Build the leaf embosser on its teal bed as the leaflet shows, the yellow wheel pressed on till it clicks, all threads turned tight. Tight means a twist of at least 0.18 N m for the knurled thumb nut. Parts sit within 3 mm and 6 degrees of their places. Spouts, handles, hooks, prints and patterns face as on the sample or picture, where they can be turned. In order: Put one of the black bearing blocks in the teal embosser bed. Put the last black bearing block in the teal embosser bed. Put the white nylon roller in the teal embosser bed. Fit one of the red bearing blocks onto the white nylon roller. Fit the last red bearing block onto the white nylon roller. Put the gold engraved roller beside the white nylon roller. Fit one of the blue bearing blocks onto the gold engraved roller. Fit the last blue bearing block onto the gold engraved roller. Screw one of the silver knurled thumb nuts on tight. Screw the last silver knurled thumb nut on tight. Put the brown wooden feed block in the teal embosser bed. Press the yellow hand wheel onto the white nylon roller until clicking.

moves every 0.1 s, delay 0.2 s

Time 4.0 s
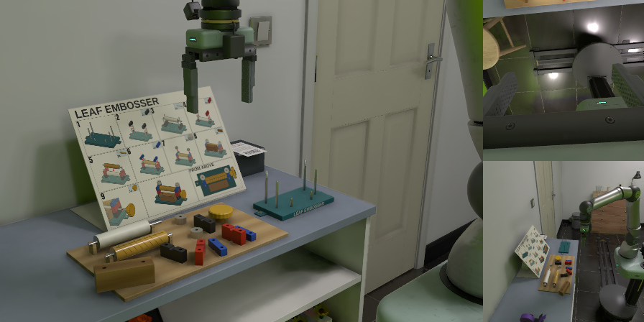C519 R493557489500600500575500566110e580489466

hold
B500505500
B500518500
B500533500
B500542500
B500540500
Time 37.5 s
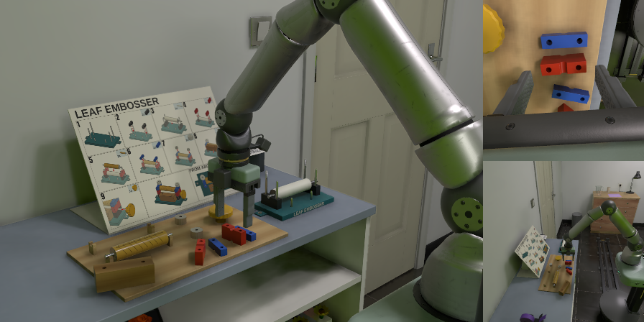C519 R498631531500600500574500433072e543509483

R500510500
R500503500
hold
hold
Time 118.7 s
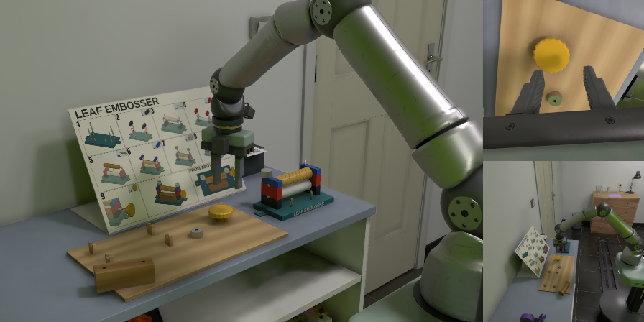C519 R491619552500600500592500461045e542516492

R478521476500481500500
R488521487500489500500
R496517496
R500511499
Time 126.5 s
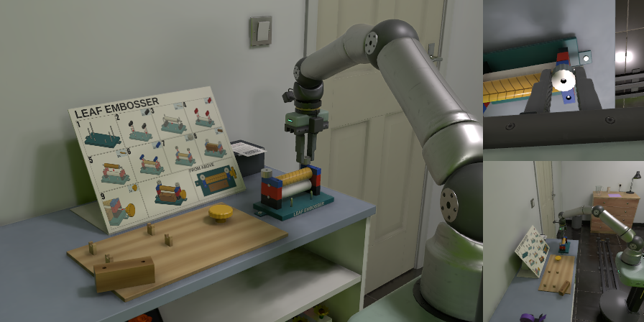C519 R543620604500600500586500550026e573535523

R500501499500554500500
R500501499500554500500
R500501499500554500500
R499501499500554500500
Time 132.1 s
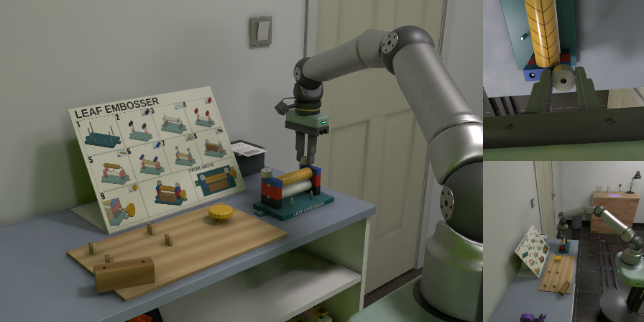C519 R543620604500600500441500581026e581538526

R500500500500554500500e494497497
R500500499500554500500
R500500499500554500500
R500500499500554500500
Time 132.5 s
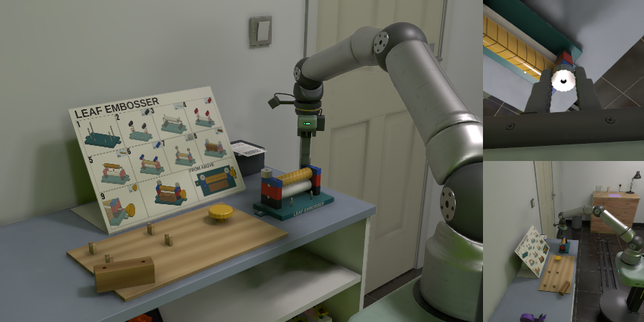C519 R543620604500600500521500598026e577536524

R500500499500554500500
R500500499500554500500
R500500499500554500500
R500500499500554500500
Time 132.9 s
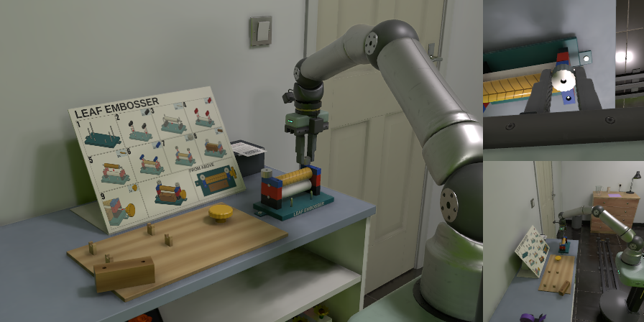C519 R543620604500600500586500551026e573535523

R500500499500554500500
R500500499500554500500
R500500499500554500500
R500500499500554500500
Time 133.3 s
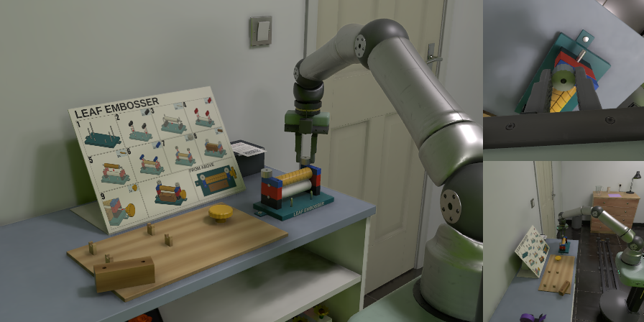C519 R543620604500600500592500460026e566534521

R500500499500554500500
R500500499500554500500
R499500499500554500500
R499500499500554500500
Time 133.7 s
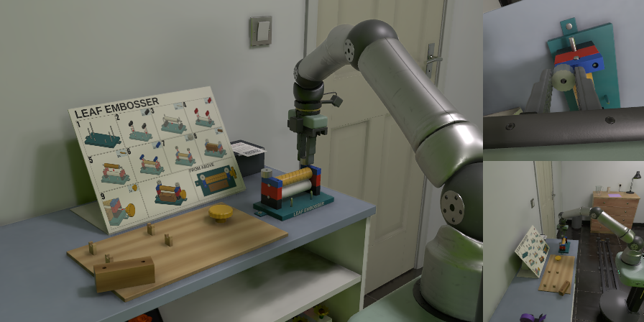C519 R543620604500600500532500405026e561535520

R499500499500554500500
R500500500500554500500
R500500500500552500500
R499500500500545500500
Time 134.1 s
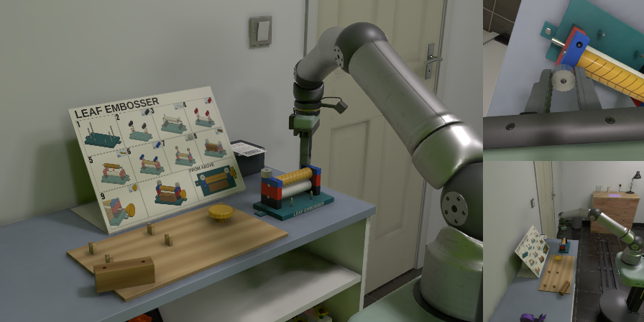C519 R543620604500600500461500408026e557536519

R499500500500534500500
R499500500500519500500
Re503499500
hold
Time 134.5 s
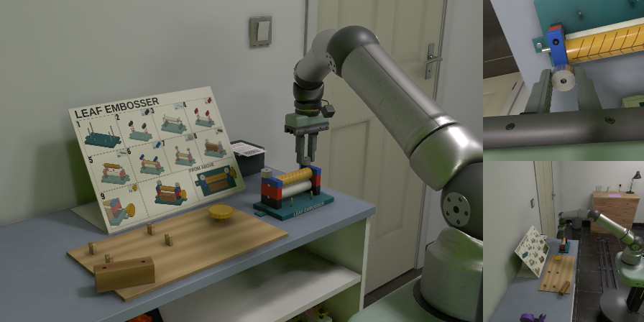C519 R543620604500600500415500447026e553537518

R500500500500500500500
hold
R500500500500497500511
R500500500500486500500
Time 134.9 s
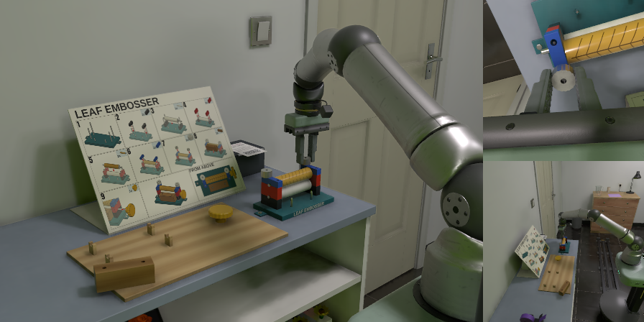C519 R543620604500600500414500449026e554537518

R500500500500472500500
R500500500500459500500
R500500500500450500500
R500500500500447500500
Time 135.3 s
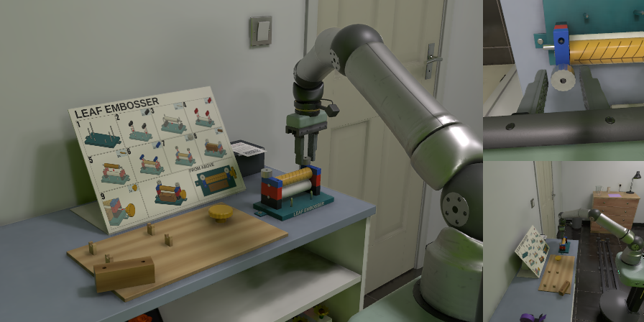C519 R543620604500600500441500419037e556536518

R500500500500446500500
R500500500500446500500
R500500500500446500500
R500500500500446500500
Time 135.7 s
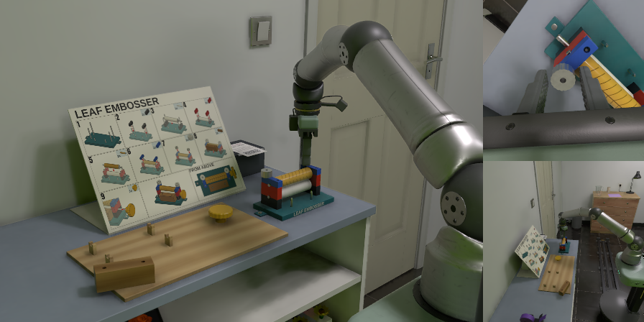C519 R543620604500600500519500402037e561535519

R500500500500447500500
R500500500500446500500
R501500500500446500500
R500500500500446500500
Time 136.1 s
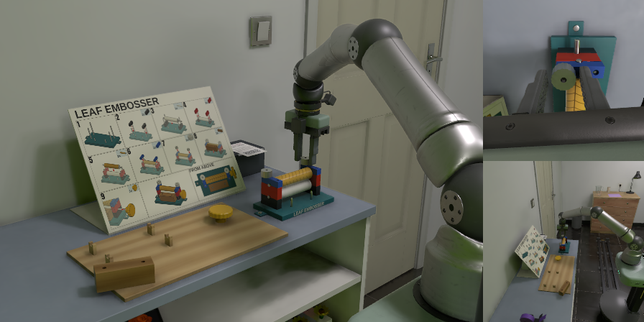C519 R543620604500600501586500448037e566534521

R500500500500446500500
R500500500500446500500
R500500500500446500500
R500500500500446500500
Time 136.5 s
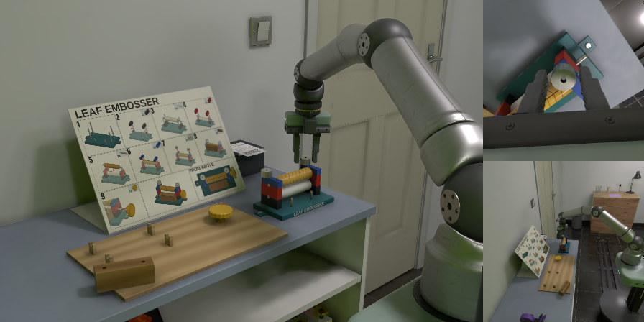C519 R543620604499600500598500519037e569534522

R500500500500446500500
R500500500500446500500
R500500500500447499500
R500500500500446500500e513504504
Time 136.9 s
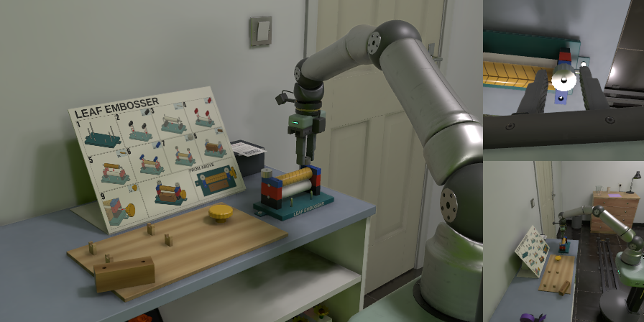C519 R543620604499600500552500585037e574535523

R500500500500446500500
R501500500500447500500
R499500499500446500500
R500500500500446500500
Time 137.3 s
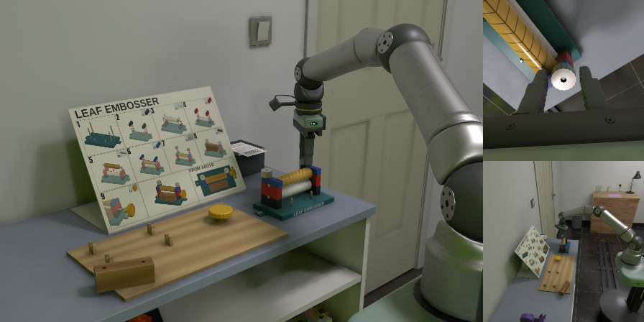C519 R543620604500600499463501593037e580537525

R500501500500448500500
R500501500500455500500
R500500500500466500500
R500500500500481501500
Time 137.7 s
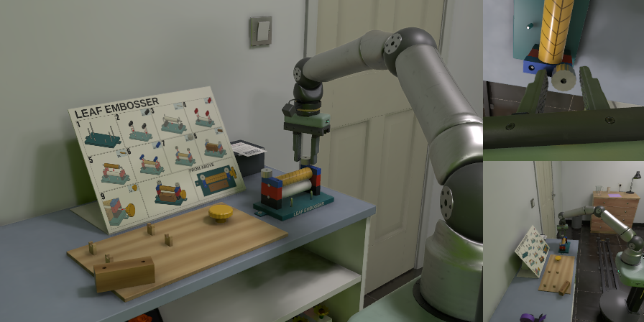C519 R543621604500600499412501547037e583539526

R500500500
hold
hold
hold
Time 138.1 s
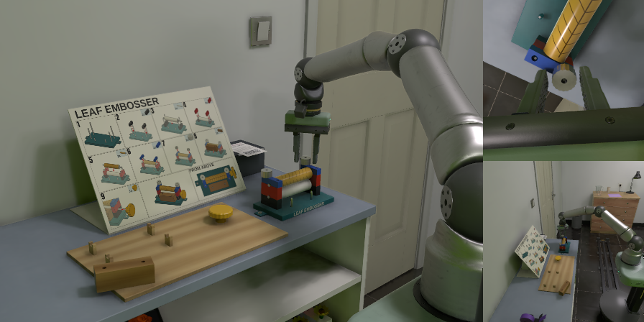C519 R543620604500600499403500524037e585539527

R500500500500514500464
R500500500500529500500
R500500500500541500500
R500500500500550499500
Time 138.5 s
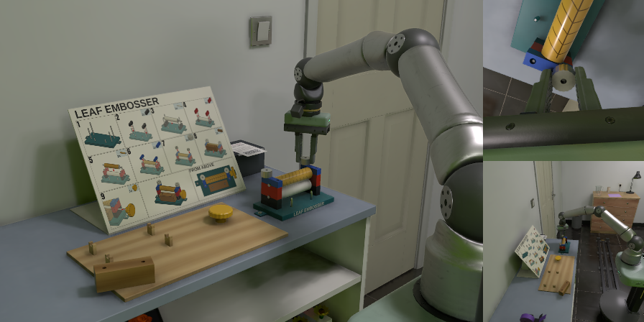C519 R543621604500600500408500538025e584539527

R500500500500553499500e493497497
R500500500500554500500
R500500500500554500500
R500500500500554500500
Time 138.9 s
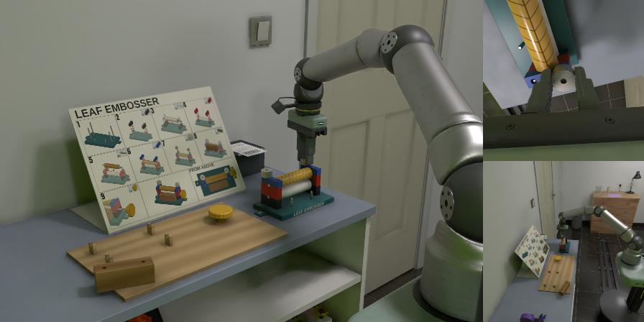C519 R543621604499600500459500591025e581537526

R500500499500554500500
R500500499500554500500
R500500499500554500500
R500500499500554500500
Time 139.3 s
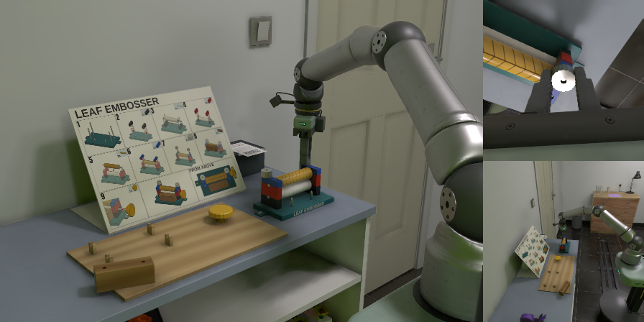C519 R543621604500600500540500592025e576536524

R500500499500554500500
R500500499500554500500
R500500499500554500500
R500500499500554501500
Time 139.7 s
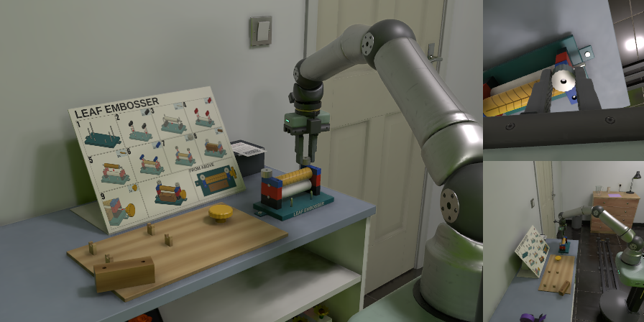C519 R543621604500600500595500532025e571535522

R500500499500554501500
R500500499500554501500
R500500499500554501500
R499500499500554500500
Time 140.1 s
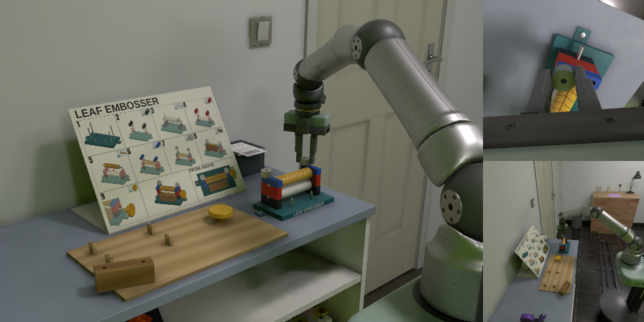C519 R543621604500600500587500451025e566535521

R499500499500554500500
R499500499500554500500e493500497
R499500499501554500500
R499500499501554500500
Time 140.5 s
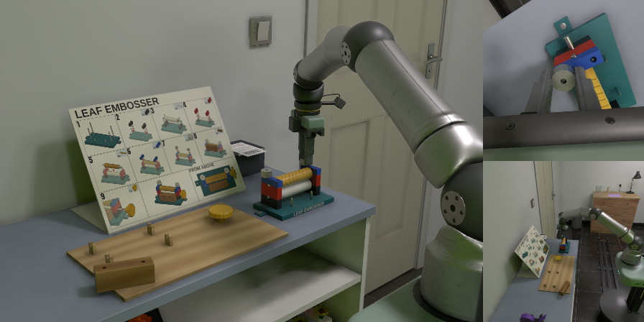C519 R543621604501600500512500401025e560535520

R499500500501554500500
R499500500501552500500
R499500500501544500500
R499500500501534500500
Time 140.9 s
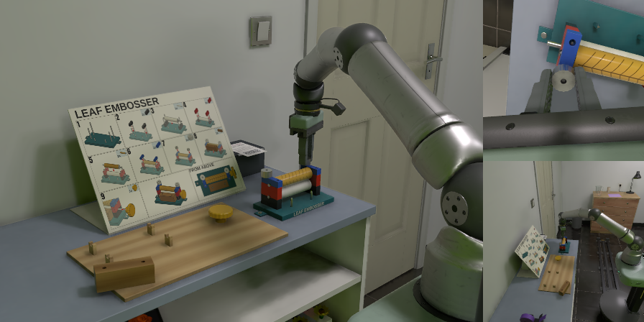C519 R543621604500600499435500424025e556537519

R499500500501519500500
R500500500501506500500
hold
hold
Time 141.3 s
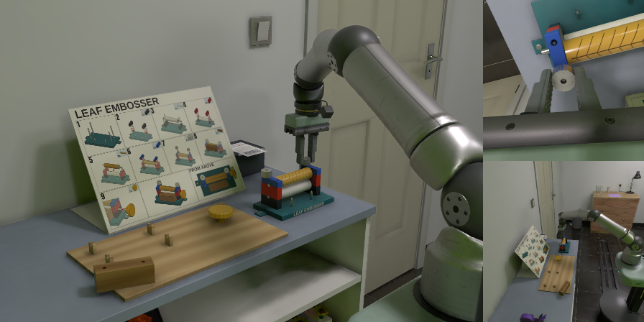C519 R543621604500600499414500449025e554537518

R500500500500486500511
R500500500501470500500
R500500500501458500500
R500499500500450500500
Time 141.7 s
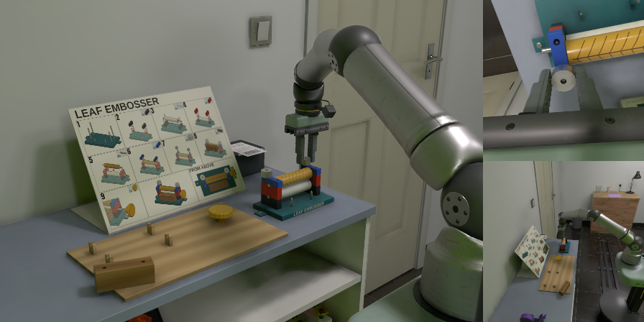C519 R543621604500600499423500437036e555537518

R500500501500447500500
R500500500500446500500
R500500500500446500500
R500500500500446500500
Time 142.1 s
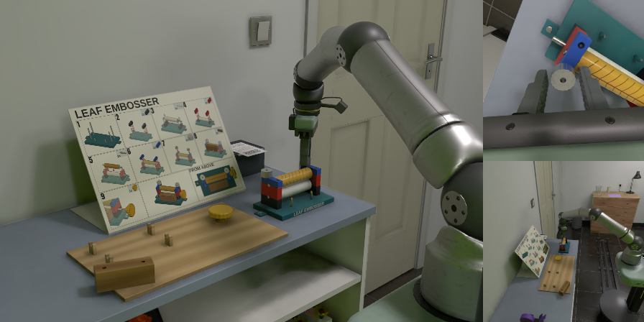C519 R543621604500600500488500401036e558535519

R500500500500446500500
R500500500500446500500
R500500500500446500500
R500500500500447500500
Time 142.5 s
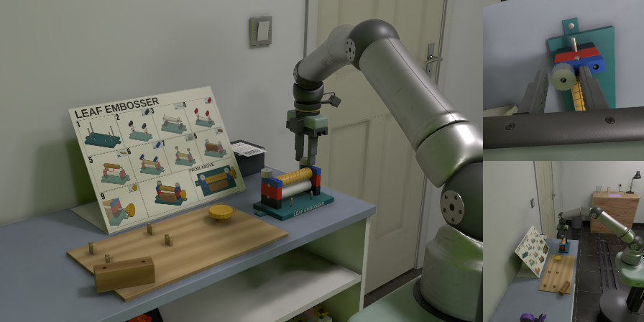C519 R543621604500600500566500425036e563535520

R500500500500447500500
R501500500500446500500
R500500500500446500500
R500500500500446500500
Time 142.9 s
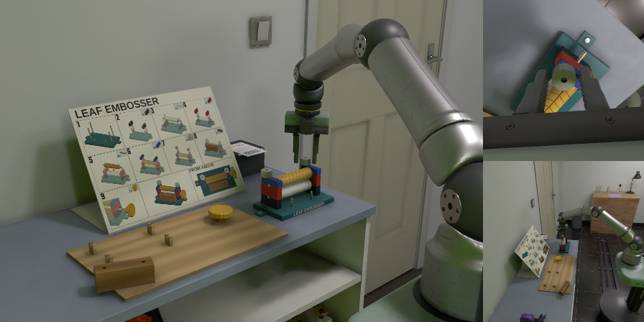C519 R543621604500600500600500498036e568534521

R500500500500446500500e514503504
R500500500500446500500
R500500500500446500500
R499500500500446500500
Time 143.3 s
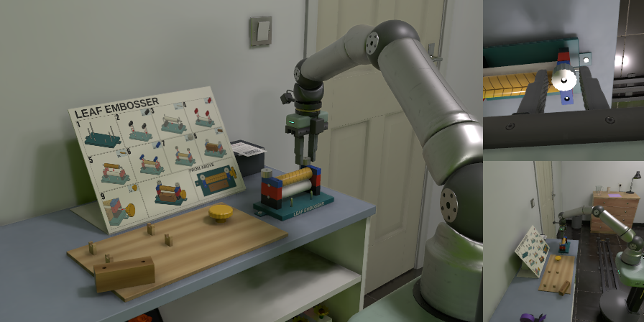C519 R543621604500600500561500579036e575535524

R500501500500447500500
R500501499500446500500
R500500499500446500500
R500499500500446500500
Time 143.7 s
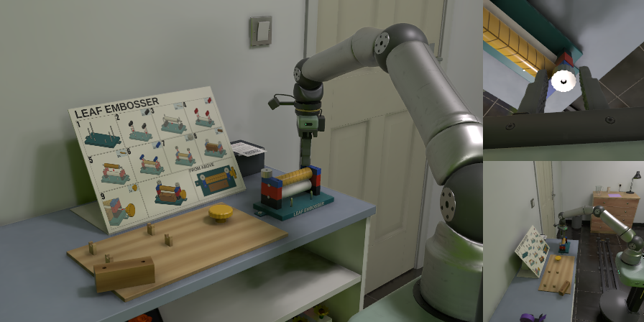C519 R543621604500600500493500600036e578537525

R501500501501446500500
R500501500500448500500
R500500500500456500500
R500500500500466500500
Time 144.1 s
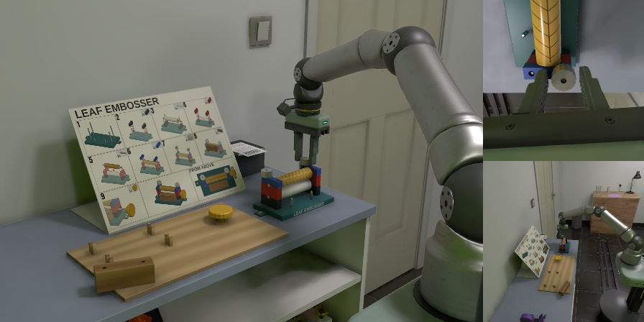C519 R543621604500600500421500562036e582538526

R500500500500481500500
R500500500500494500500
hold
hold
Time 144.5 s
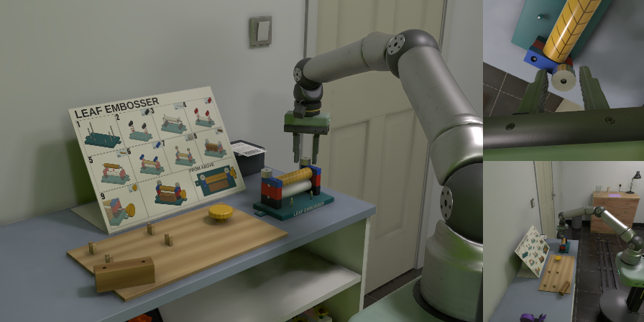C519 R543621604500600500403500524036e584540527

R499501500500514500464
R500500500500529500500e498499499
R500500500500541500500
R500499500500550500500
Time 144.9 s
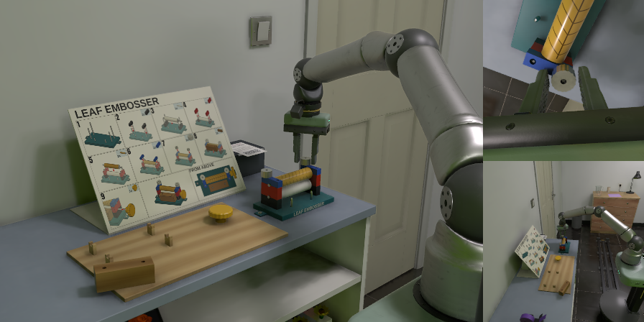C519 R543621604500600500408500538026e584539527

R500500500500554500500
R500500500500554500500
R500499500500554500500
R501499500500554500500
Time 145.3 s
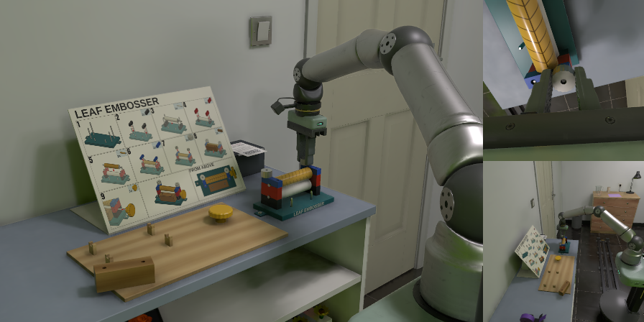C519 R543621604500600499469500595025e579538525

R501499500500554500500
R501499499500554500500
R501499499500554500500
R501499499500554500500
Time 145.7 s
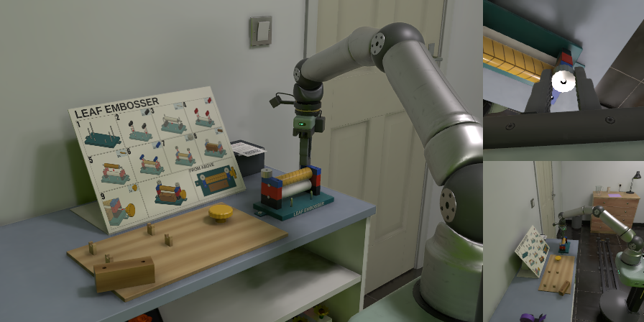C519 R543621604500600500540500591025e576536524

R500499499500554500500
R500499499500554500500
R500499499500554500500e492497497
R500499499500554500500
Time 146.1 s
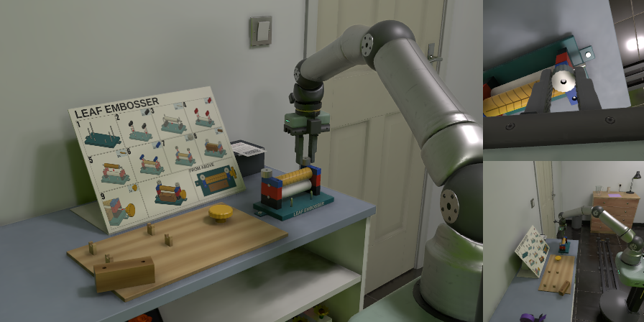C519 R543621605499600500595500532025e571535522

R500499499500554500500
R500499499500554500500
R500499499500554500500
R499499499500554500500
